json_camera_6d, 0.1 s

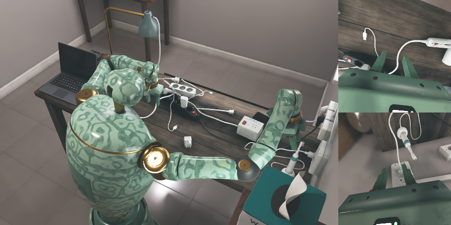R 496 120 1187, 34 79 51, 50 -61 61, 40. L -84 -57 1599, 3 69 73, -88 -33 34, 46. Base. Camera 2029, -2 -72 -70
{"right": {"position": [0.496, 0.120, 1.187], "rotation": [-0.796, -0.047, 0.603, 0.500, -0.612, 0.612], "gripper": 0.040}, "left": {"position": [-0.084, -0.057, 1.599], "rotation": [-0.472, 0.648, -0.597, -0.881, -0.327, 0.342], "gripper": 0.046}, "base": [0.000, 0.000, 0.000]}

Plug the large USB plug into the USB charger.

{"right": {"position": [0.496, 0.120, 1.186], "rotation": [-0.796, -0.047, 0.603, 0.500, -0.613, 0.612], "gripper": 0.040}, "left": {"position": [-0.031, -0.031, 1.581], "rotation": [-0.501, 0.663, -0.556, -0.863, -0.337, 0.376], "gripper": 0.046}, "base": [0.000, 0.000, 0.000]}
